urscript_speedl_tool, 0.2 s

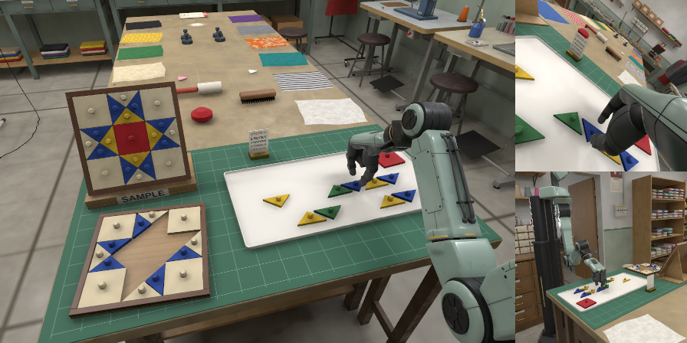R 271 537 651, 0 100 0, -33 0 94, 12, tips 19 34 148, 20 78 150, 8 52 89, -14 48 79. Base. Camera 583, 0 63 78, 100 0 0

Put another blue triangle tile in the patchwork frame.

speedl(in_tool([0.000, 0.000, 0.013, 0.00, 0.00, 0.00]), a=5)
rq_move(230)
set_thumb([0.000, 0.005, 0.000])
set_index([0.003, -0.008, 0.001])
set_middle([0.000, 0.000, 0.000])
set_ring([0.000, 0.000, 0.000])
set_base([0.000, 0.000, 0.00])
